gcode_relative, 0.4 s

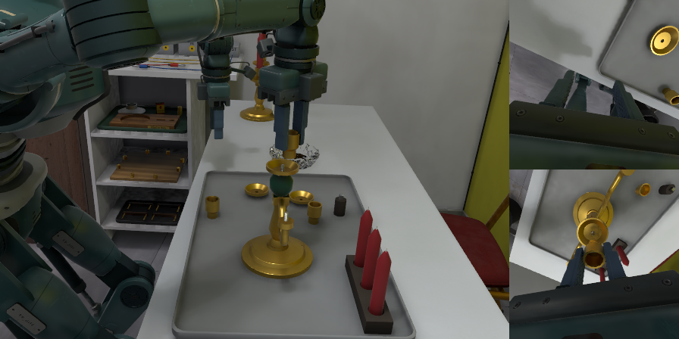R 494 -222 243, 0 0 -100, 77 64 1, 29. L 376 160 123, 0 0 -100, 14 -99 0, 60. Base. Camera 372 -948 519, 8 91 -41, 100 -7 4

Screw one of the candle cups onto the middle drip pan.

T1 G91 G1 X-8.2 Y8.5 Z-15.4 A0.0 B0.0 C0.0 S19.3
